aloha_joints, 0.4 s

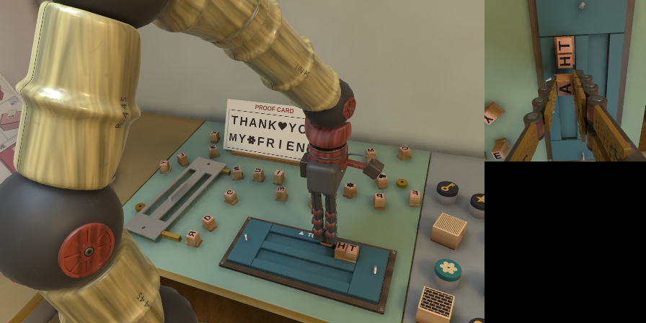R joints 37 -9 31 115 0 43 -107, 354 -243 79, 0 0 -100, -94 33 -1, 21. Torso joints 132. Base. Camera -248 -199 675, 81 14 -57, 10 -99 -11
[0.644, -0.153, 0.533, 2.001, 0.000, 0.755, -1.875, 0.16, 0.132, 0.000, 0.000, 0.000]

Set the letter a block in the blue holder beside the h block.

[0.648, -0.139, 0.553, 2.008, -0.004, 0.721, -1.885, 0.14, 0.132, 0.000, 0.000, 0.000]
